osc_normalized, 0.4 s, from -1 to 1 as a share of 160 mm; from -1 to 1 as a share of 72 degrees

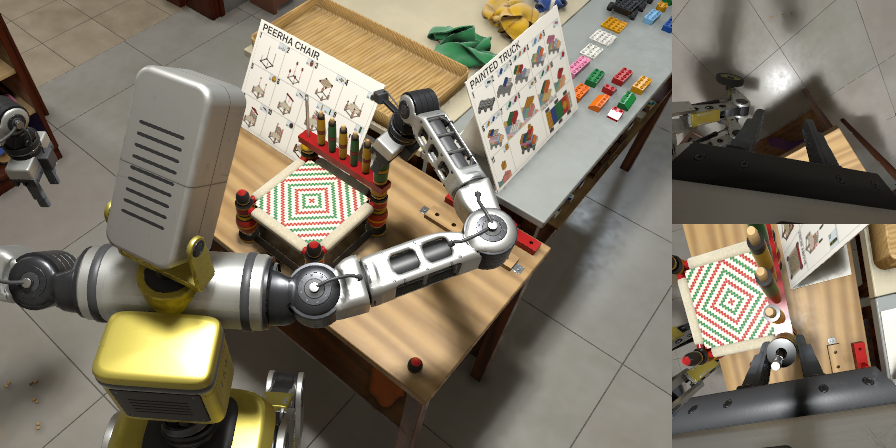R 462 -327 965, 21 27 -94, 79 -61 0, 34. L 349 379 942, 0 0 -100, 100 6 0, 54. Base. Camera -456 -288 1899, 62 4 -78, 7 -100 0

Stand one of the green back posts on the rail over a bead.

[0.001, -0.006, -0.006, 0.000, 0.000, 0.000, 0.05, 0.000, 0.000, 0.000, 0.000, 0.000, 0.000, 0.02, 0.000, 0.000, 0.000]
